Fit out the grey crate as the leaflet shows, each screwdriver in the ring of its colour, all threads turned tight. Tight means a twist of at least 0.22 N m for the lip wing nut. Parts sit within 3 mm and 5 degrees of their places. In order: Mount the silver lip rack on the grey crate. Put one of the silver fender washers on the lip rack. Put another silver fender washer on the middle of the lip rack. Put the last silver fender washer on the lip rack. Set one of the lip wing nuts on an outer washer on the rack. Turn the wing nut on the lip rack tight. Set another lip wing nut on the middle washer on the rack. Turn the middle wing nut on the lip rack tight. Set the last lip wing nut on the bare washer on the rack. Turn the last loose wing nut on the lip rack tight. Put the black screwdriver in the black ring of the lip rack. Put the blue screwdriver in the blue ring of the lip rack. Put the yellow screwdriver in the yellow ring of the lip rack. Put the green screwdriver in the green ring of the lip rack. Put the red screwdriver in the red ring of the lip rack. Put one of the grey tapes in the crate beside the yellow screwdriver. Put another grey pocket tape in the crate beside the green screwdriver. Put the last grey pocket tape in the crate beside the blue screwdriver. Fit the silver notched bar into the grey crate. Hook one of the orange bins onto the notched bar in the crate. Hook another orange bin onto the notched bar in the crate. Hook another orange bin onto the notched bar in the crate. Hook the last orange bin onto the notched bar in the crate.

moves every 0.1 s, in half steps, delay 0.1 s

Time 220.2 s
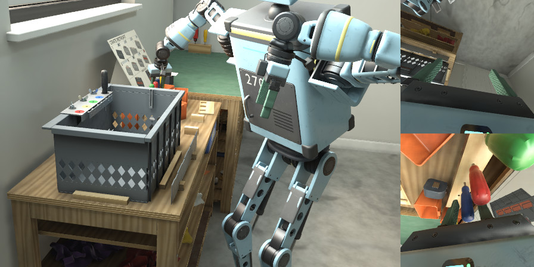C521 R454643782484594531411500455040e516539745 L549580518479598501498500400110e630537487

R499514506
hold
hold
R500500500500500500472
hold
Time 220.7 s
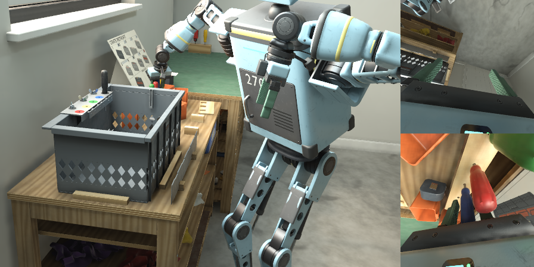C521 R454645783484594531411500454040e515540745 L549580518479598501498500400110e630537487

hold
hold
hold
hold
R500472500
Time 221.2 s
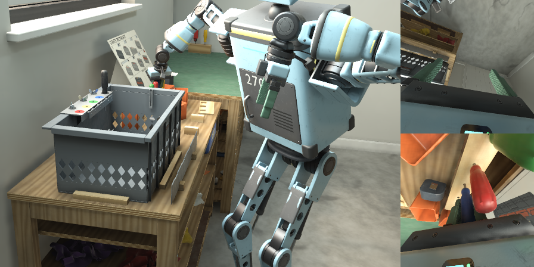C521 R454645783484594531411500454025e515540745 L549580518479598501498500400110e630537487

R500440498
R500416498
R500406498
R500392498
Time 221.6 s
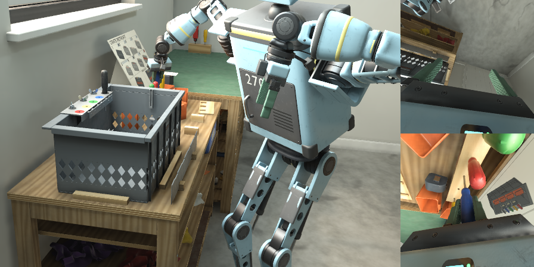C521 R454631783484594531411500454025e520534745 L549580518479598501498500400110e630537487

R498382496
R496376484
R490382467500498500500
R480402436500492500500
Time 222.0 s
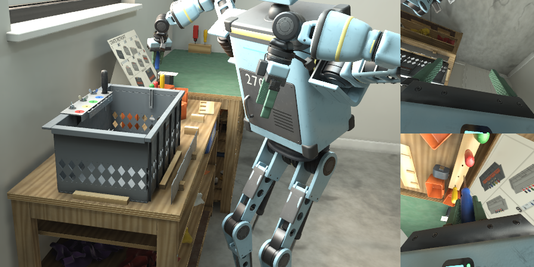C521 R453606781484594531411500454025e529524743 L549580519479598501498500400110e630537487

R472424407500488500500
R468444389500482500500
R465456382498478500500
R462462380498476500500e491486489
